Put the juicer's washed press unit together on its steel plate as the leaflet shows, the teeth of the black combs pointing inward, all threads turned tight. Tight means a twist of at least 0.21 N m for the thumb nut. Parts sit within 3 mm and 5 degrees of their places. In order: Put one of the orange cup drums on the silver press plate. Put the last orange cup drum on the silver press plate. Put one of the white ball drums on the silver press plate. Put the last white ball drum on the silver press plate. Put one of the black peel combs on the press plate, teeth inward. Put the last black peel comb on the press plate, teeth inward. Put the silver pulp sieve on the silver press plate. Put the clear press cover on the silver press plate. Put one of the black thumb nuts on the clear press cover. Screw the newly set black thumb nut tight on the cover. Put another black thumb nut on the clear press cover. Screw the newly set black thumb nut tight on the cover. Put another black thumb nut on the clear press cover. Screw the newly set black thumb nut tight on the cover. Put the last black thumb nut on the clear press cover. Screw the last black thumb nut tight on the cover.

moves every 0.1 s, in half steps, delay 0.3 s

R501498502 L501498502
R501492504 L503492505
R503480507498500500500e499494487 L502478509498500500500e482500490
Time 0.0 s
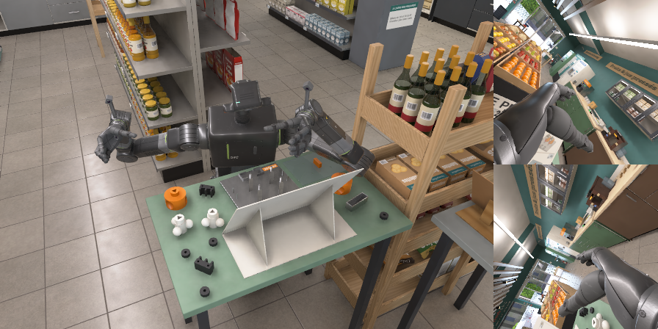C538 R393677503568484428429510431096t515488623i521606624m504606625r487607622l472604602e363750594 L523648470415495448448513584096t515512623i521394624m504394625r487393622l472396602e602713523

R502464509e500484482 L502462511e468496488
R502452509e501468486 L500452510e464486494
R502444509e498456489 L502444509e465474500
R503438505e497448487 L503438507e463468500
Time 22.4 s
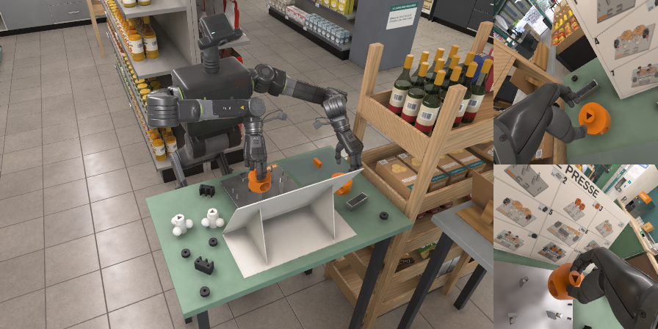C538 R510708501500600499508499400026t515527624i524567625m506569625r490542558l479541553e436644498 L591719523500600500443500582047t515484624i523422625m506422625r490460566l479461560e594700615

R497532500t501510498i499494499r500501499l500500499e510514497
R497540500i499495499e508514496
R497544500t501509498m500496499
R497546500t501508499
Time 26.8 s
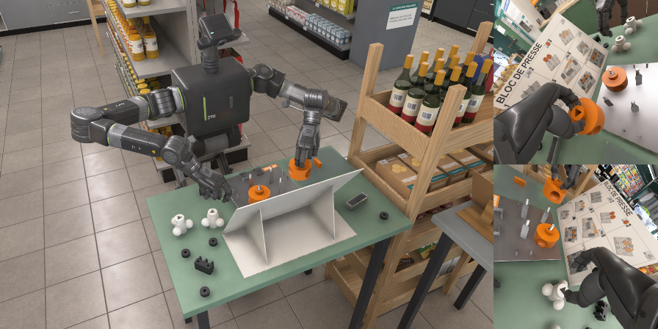C538 R470715477503600500599497487047t515516624i524578625m506578625r490540566l479539559e372660503 L544704514500600500537500593025t516473624i524431625m506434625r490457556l478459551e588698589

L477512501499514502500t500493499
L495510504m500502499
R502498504 Lt500495499i500503499r500500501l500500501
L502500501500500500500t500496499m500501499r500500502l501501502
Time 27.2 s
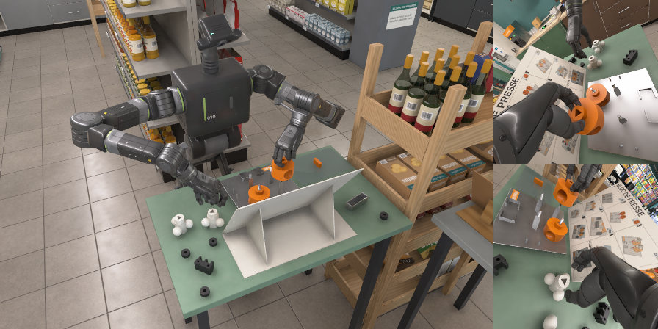C538 R468718476500600500600500496047t515516624i524578625m506578625r490540566l479539559e372662502 L530704511500600500562500578026t516473625i524431625m506433625r490457556l478459551e584699581

Lt500497499i500502499r500501503l501501503
Lt500498499m500501500r500501503l501501503
Lt500497499r500501503
Lt501493499i499504500m500502500
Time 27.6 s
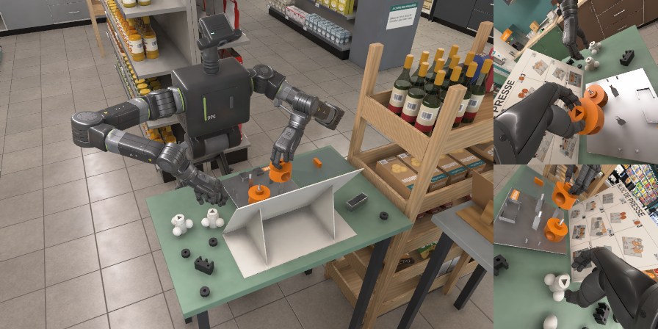C538 R468718476500600500600500496047t515516624i524578625m506578625r490540566l479539559e372662502 L530705511500600500563500578026t515474625i524431625m506433625r490458558l478459552e584700581

Lt501489498i499505499m500504499r500500499l500500499
R504496505 L502496504t501488497i499506499m500504498r500499497l500499498
Lt501490498
Lt500493499i499505499m500503499r500499498l500499498
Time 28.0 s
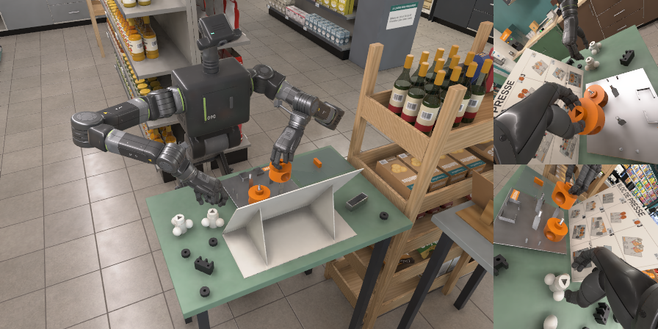C538 R468719476500600500600500496047t515516624i524578625m506578625r490540566l479539559e372662502 L530705511500600500563500578026t515473624i524431625m506433625r490459561l479460555e584700581

Lt500495499i499504499
Lt500495499m500502500l501500500
Lt500496499i500503500m500501500r500501501l501501501
L502502504t500497499r500501503l501501503
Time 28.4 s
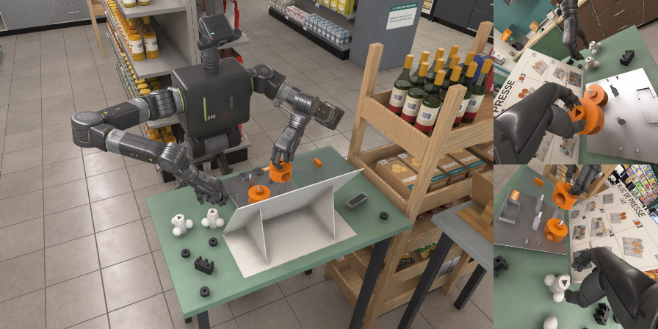C538 R469718477500600500600500496047t515516624i524578625m506578625r490540566l479539559e372662502 L530705511500600500563500578026t515473625i524431625m506433625r490458558l478459552e584700581

L504506501i500502499r500501504
L504512501t500497499l500501503
L504514501t500497500r500501503
L500518503t500496499l500501502
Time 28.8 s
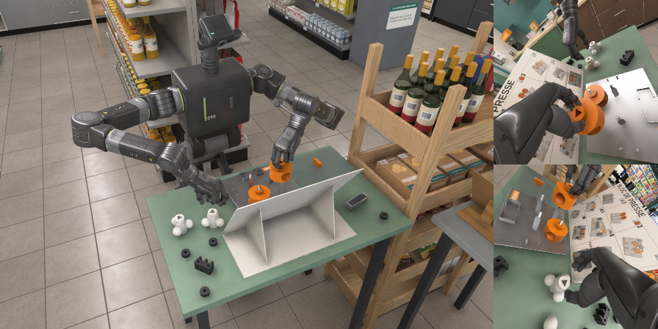C538 R469718477500600500600500496047t515516624i524578625m506578625r490540566l479539559e372662502 L530705511500600500563500578027t515474625i524431626m506433625r490459560l479460554e584700582

L500522503t501492499i499505500m500503499r500500499l501500500
L499526502l501499498
L500528503r500500497
L499532502t500494499i499504499r500499498
